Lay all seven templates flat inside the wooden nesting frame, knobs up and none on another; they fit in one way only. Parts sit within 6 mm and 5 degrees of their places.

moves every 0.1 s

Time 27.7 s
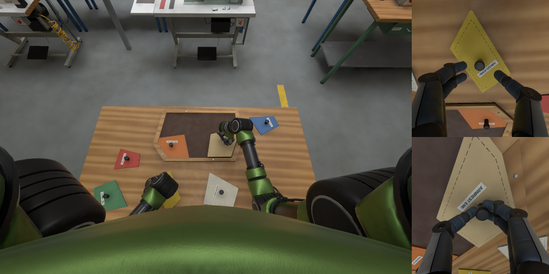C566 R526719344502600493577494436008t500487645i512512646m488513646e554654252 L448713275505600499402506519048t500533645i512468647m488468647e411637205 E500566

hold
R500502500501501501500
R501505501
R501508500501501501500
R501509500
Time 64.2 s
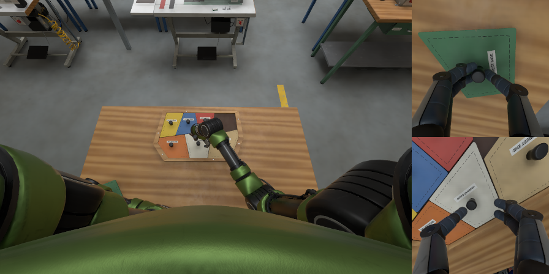C566 R495710338504600499587496451048t500467646i512532646m488532647e551654257 L371724267505600500400506493011t500514646i512486648m488485647e466652241 E500566

R574474478500495504500 Lt500500499m500506500
R578479476500495503500 Lt500496498i500505498m500502499
R579483475499495502500 L500498499t500492497i500508498m500504498
R579486475500496500500 L500494499m500502498
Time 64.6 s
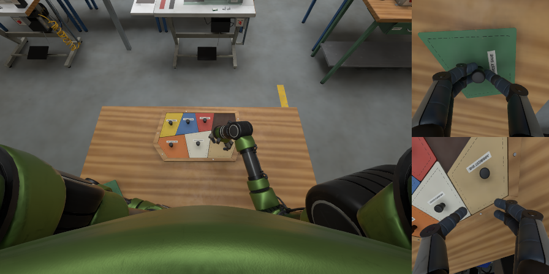C566 R521703331500600499590499456048t500467646i512532646m488532647e557654242 L371724267505600500400505493009t500513645i512487647m488486647e466652241 E500566

R578488475500496500500 L500489499m500504498
R576490476 L500480499i500507498m500505498
R571492477500497499500 L500473500
R559496480501498499500 L500470500t500492497m500506498
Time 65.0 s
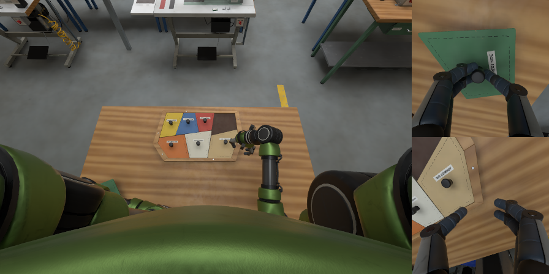C566 R546699323500600500591500459048t500467646i512532646m488532647e554653232 L371717267505600501400505493009t500513645i512487647m488486646e467651241 E500566

R544501484 L501473500t500491496i500508497m500507497
R525505491 L501481499t500490496i500509497
R511507496 Lm500508497
Li500508497
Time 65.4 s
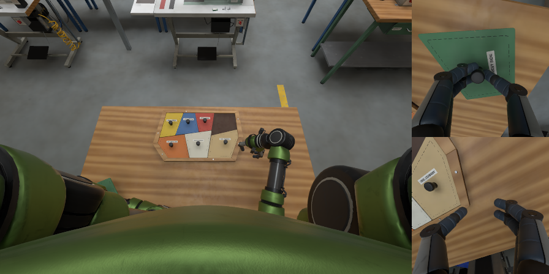C566 R554700320500600500591500460048t500467646i512532646m488532647e550652230 L371711267505600501400505493007t500512645i512488647m488486646e467651241 E500566

hold
hold
R500500499
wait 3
R500500500
hold
hold
